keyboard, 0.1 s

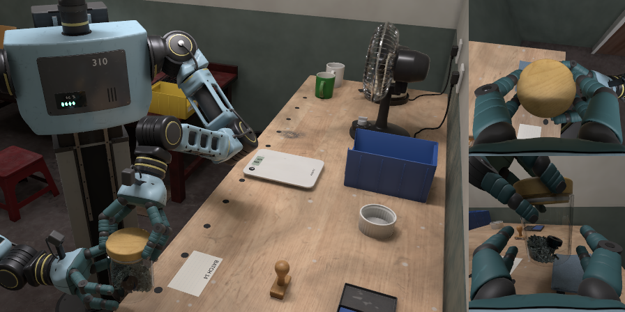R -203 602 626, 98 -11 -19, -19 1 -98, 98, tips 19 -57 131, 19 58 131, -19 58 131, -19 -58 131. L -183 539 625, -20 70 -68, -96 0 27, 64, tips 19 40 130, 19 -41 131, -19 -42 131, -19 42 131. Camera 1527, 0 49 87, 100 -1 0

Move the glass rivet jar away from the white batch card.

R> a18 f2 w4 x1 L> d1 x15
